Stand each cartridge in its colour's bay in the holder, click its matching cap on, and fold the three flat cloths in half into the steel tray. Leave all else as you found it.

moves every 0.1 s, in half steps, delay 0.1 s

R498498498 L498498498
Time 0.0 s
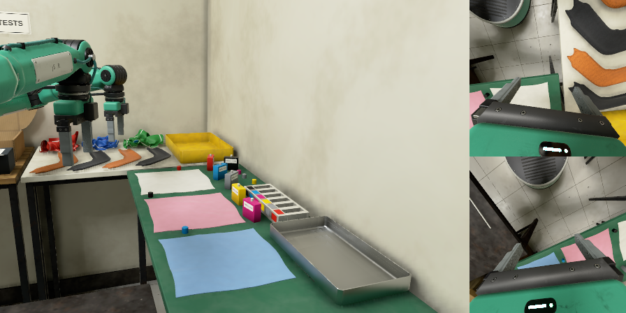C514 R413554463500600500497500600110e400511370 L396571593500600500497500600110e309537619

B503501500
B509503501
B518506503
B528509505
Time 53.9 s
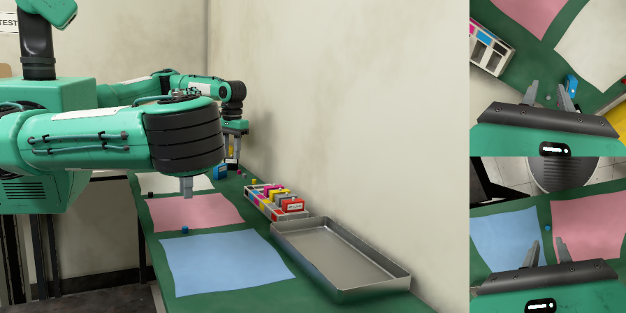C514 R471579475500600500466500594034e481524382 L497581574500600499424500565039e427526639

L462512563502486500500
L474524538502492500500
L487524518
L495516503
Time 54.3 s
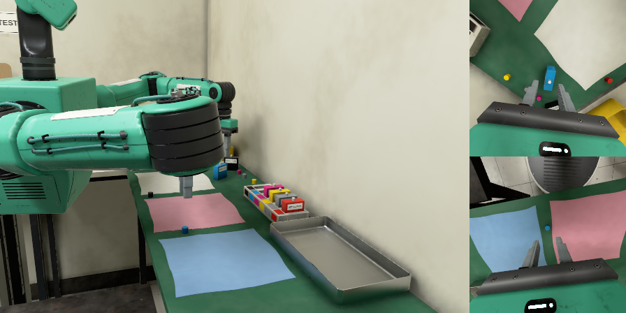C514 R471579475500600500466500594034e481524382 L489585586500600500419500558039e417529644

L500506498
hold
L498498498500498500500
hold
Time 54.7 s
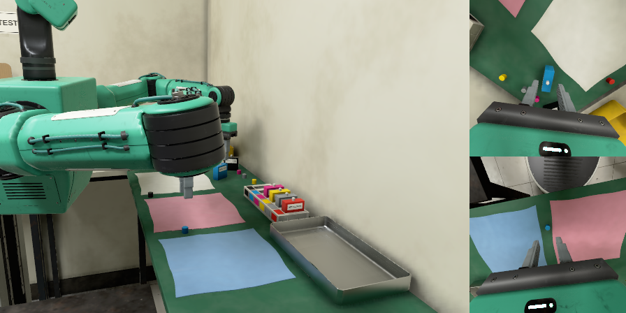C514 R471579475500600500466500594034e481524382 L490586586500600500418500558039e417530644

hold
L498498500
hold
L498498498
hold
hold
L498498498
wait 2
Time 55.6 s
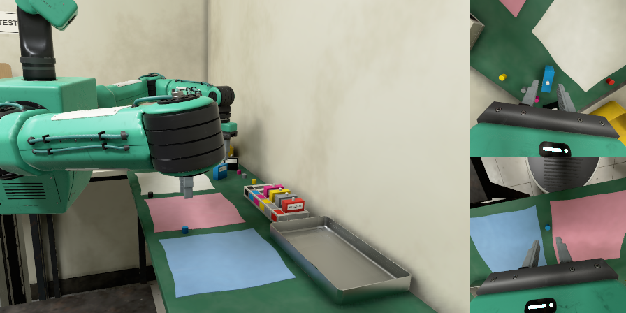C514 R471579475500600500466500594034e481524382 L490586586500600500418500558039e417530644

L498504498
L498510498
L498518498500502500500
L500524500
L500526500
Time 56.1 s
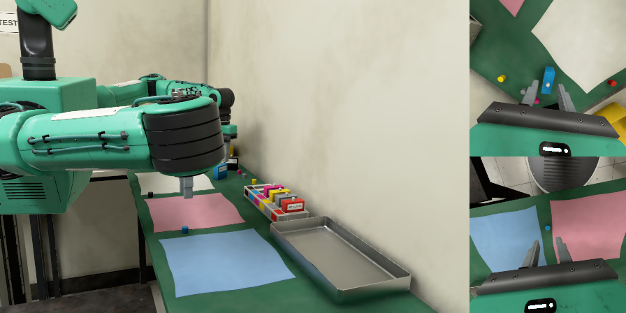C514 R471579475500600500466500594034e481524382 L490590586500600500419500558039e417531644

L498524498
L498518498
L498510498
L498504498
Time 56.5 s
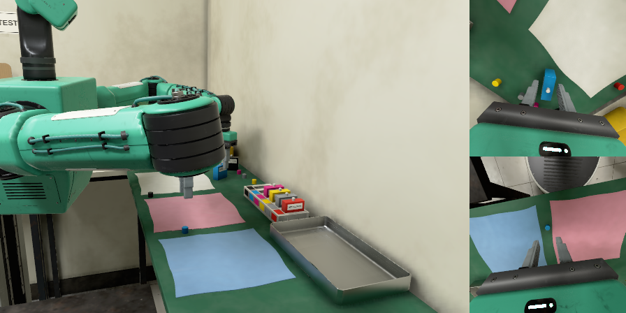C514 R471579475500600500466500594034e481524382 L490595586500600500419500558039e418533644

hold
hold
hold
L498498500500500500495
hold
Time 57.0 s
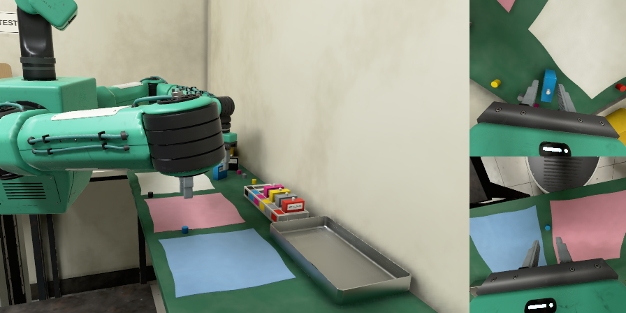C514 R471579475500600500466500594034e481524382 L490595586500600500419500558038e417533644

L498498498500500500495
hold
L498498498500500500495
hold
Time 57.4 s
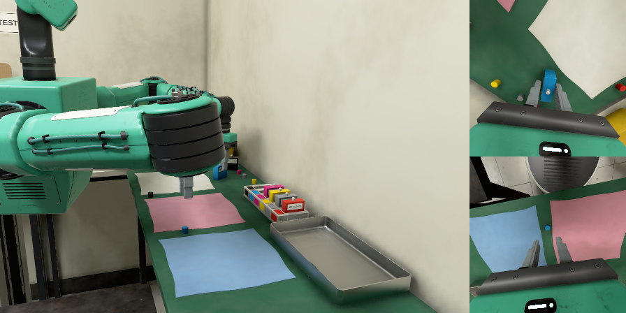C514 R471579475500600500466500594034e481524382 L490595586500600500419500558024e418533644

L498498500500500500495
hold
L498498498502500500495
Le507490497
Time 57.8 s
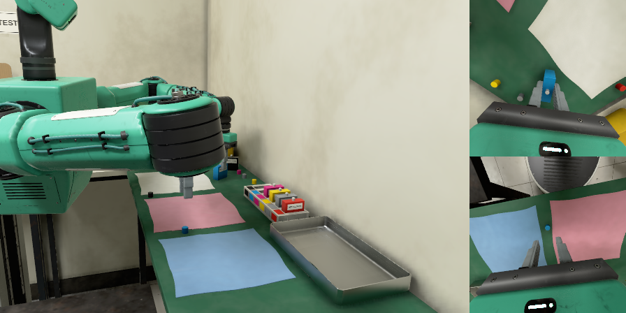C514 R471579475500600500466500594034e481524382 L490595586500600500419500558021e418533644

L498498498500500500500
hold
hold
L498486500
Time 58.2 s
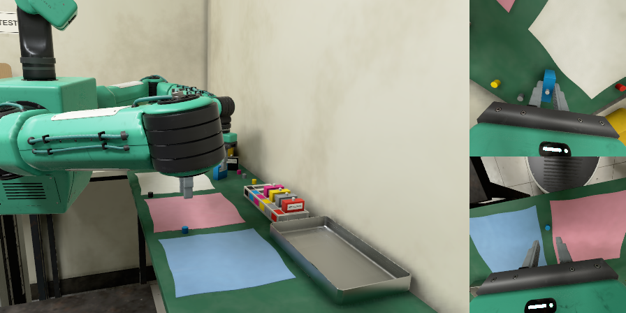C514 R471579475500600500466500594034e481524382 L490595586500600500419500558021e418532644

L498472500
L498452498
L498434498
L501422496
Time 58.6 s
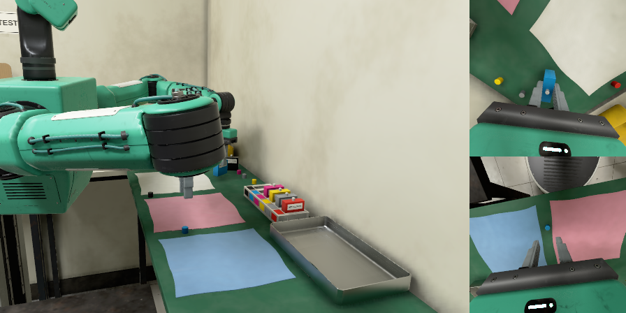C514 R471579475500600500466500594034e481524382 L490588586500600500419500558021e417529644

L506424489500504500500
L524448461500512500500
L545472434500520500500e573478463
L555490419500526500500e584478452
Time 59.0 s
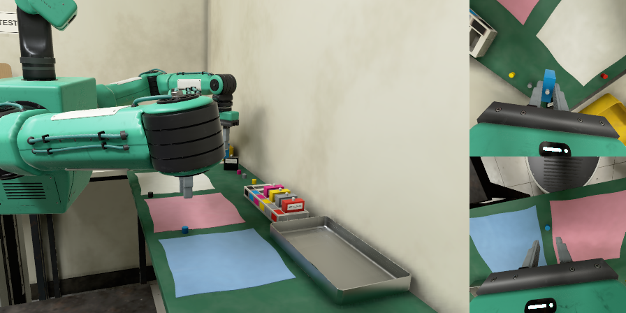C514 R471579475500600500466500594034e481524382 L493575580500600499423500563021e426525640

L555496415498528498500e583482446
L555498415498528498500
L555496417498526498500
L555496417498526498500
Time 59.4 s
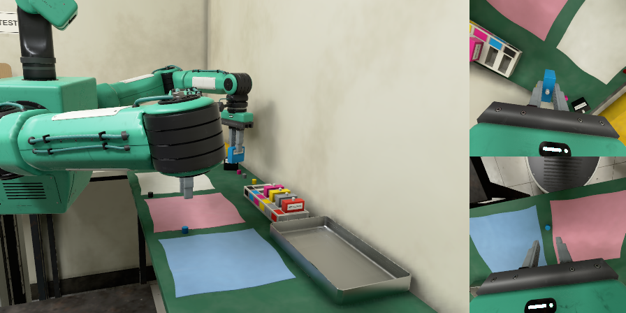C514 R471579475500600500466500594034e482524382 L506574562500600499437501578021e443522628

L555496415498526498500
L555498415498528498500
L555500417498528498500e564500425
L553504421498524498500e558498424
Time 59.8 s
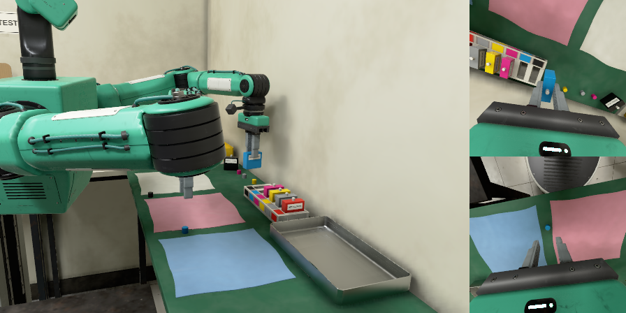C514 R471579475500600500466500594034e482524382 L521574542500600497457502590021e458522612

L547510430498522498500
L527524458498514500500
L508538485
L500542502
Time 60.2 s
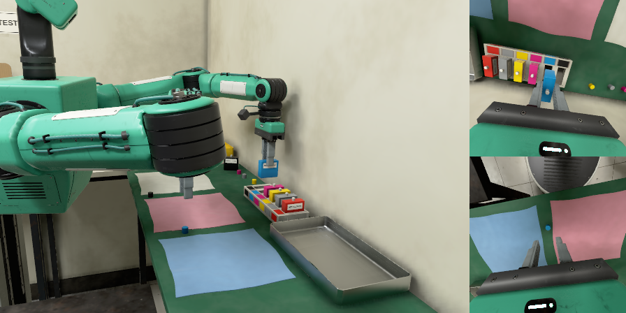C514 R471579474500600500466500594034e482523382 L527580532500600497467503594021e465524603

L497538504500500498500
L498528502
L498518500
hold
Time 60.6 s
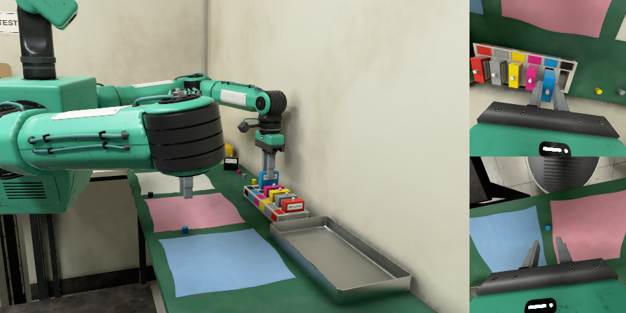C514 R471579475500600500466500594034e481523382 L527587532500600497467503594021e465528603

L498500500
hold
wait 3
L498502502
L498504502
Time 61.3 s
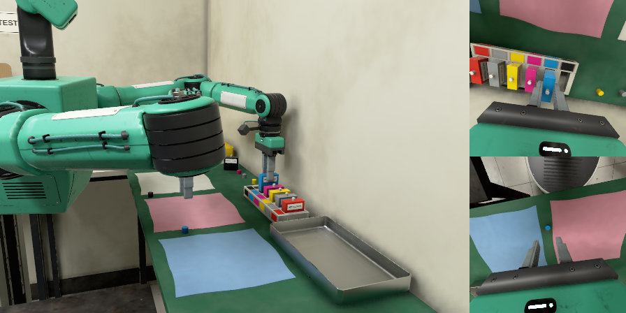C514 R471579475500600500466500594034e481523382 L527587532501600497467503594021e465528603

L498508500
L498510500
L498512500
L496514499e503504496
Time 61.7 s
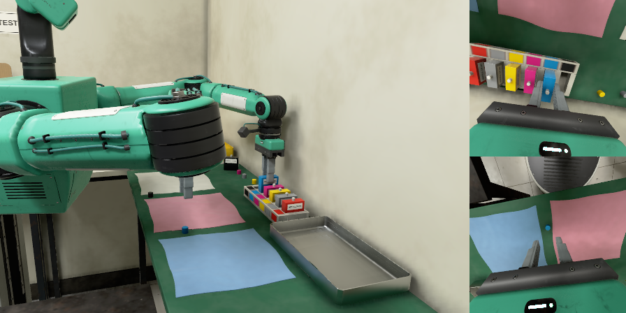C514 R471579475500600500466500594034e481523382 L527590532501600497467503594021e465530604

L496516499e503504496
L498514500
L498510500
L498506500
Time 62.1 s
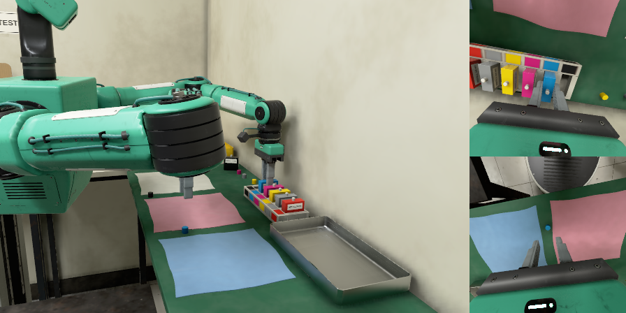C514 R471579475500600500466500594034e481523382 L527593532501600497467503594021e465530603

hold
hold
L498498500500500500510
L498498500500500500505
